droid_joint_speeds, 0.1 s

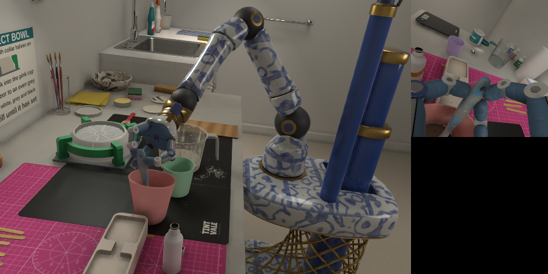R joints 21 30 58 122 113 31 -67, 459 405 174, 25 93 -26, 97 -26 1, 15, tips 0 -20 130, 10 8 130, -11 8 130. Torso joints 378. Base. Camera 294 1059 549, 3 -91 -41, -99 -8 10

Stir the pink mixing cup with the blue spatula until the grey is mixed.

[-0.03, 0.28, -0.09, 0.11, 0.40, 0.54, -0.43, 0.99, 0.000, 0.000, 0.000, 0.000, 0.000, 0.000, 0.000, 0.000, 0.000, 0.001, 0.000, 0.000, 0.00]
